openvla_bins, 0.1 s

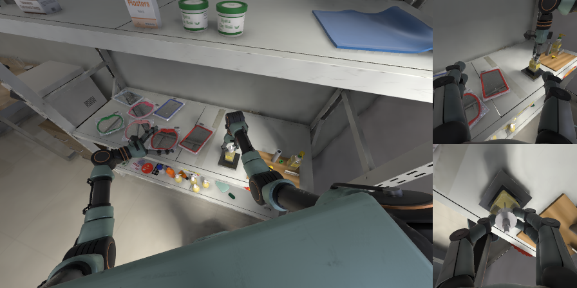R 82 28 845, 0 59 81, 92 -32 23, 25, tips 0 -21 145, 12 21 146, -12 21 146. L -256 -19 695, 74 -36 57, 61 71 -35, 126, tips 0 75 145, 12 -74 147, -12 -74 147. Base. Camera 833, 0 -59 -81

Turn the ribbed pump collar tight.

128 128 128 127 140 145 21 128 128 128 128 128 128 128 128 128 128 128 128 128 128 128 255 128 128 128 128 128 128 128 128 128 128 128 128
